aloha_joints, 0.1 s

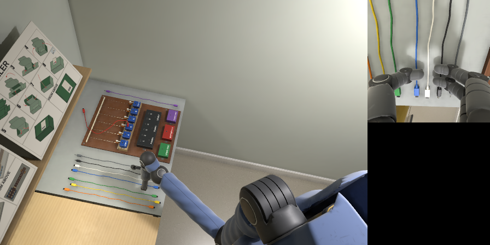R joints -4 -3 65 110 8 -106 54, 255 -705 9, -1 1 -100, -59 -81 0, 19, tips 0 -22 159, 15 20 160, -15 20 160. Torso joints 933. Base. Camera 505 -137 1557, -32 -45 -83, -90 42 12
[-0.070, -0.052, 1.130, 1.914, 0.141, -1.843, 0.936, 0.13, 0.000, -0.022, 0.159, 0.015, 0.020, 0.160, -0.015, 0.020, 0.160, 0.933, 0.000, 0.000, 0.000]

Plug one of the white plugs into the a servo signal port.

[-0.071, -0.057, 1.132, 1.912, 0.142, -1.836, 0.933, 0.13, 0.000, -0.022, 0.159, 0.015, 0.020, 0.160, -0.015, 0.021, 0.160, 0.933, 0.000, 0.000, 0.000]
